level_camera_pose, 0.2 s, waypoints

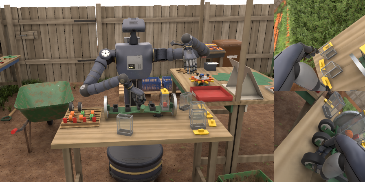R 8 695 1732, 3 100 -1, 100 -3 5, 16, tips 15 30 124, 23 61 125, 5 61 124, -10 43 56, -22 42 51. L 331 435 1670, 1 100 0, -7 0 100, 96, tips 15 12 123, 21 -106 124, 4 -106 125, -13 -107 122, -28 -104 102. Base. Camera 750, 0 33 94, 100 1 0
R502674683503600499600497505016t500500500i500500500m500500500r500500500l500500500 L583609667501600500493500600096t500500500i500500500m500500500r500500500l500500500 B500500500

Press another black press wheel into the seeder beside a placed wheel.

R502674683502600500600498505001t505532486i499485494m500486494l501499500 L583609667500600500493500600096
